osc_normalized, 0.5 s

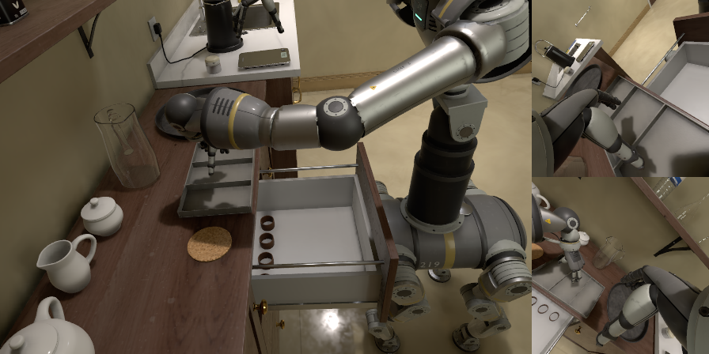R 532 18 597, 0 0 -100, 100 0 0, 81, tips 13 -10 103, 18 89 104, 3 90 105, -11 90 102, -24 88 86. L 660 163 340, 4 7 -100, 19 98 8, 81, tips 12 11 103, 20 -89 104, 6 -89 105, -9 -33 55, -18 -33 50. Camera 457 884 860, 10 -77 -63, -99 -4 -11

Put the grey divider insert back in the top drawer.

[0.000, 0.000, 0.000, 0.000, 0.000, 0.000, -1.00, 0.000, 0.000, 0.000, 0.000, 0.000, 0.000, 0.000, 0.000, 0.000, 0.000, 0.000, 0.000, 0.000, 0.000, 0.000, 0.071, -0.249, 0.006, -0.093, 0.046, 0.258, -1.00, 0.000, 0.000, 0.000, 0.000, 0.000, 0.000, 0.000, 0.000, 0.000, 0.000, 0.000, 0.000, 0.000, 0.000, 0.000]
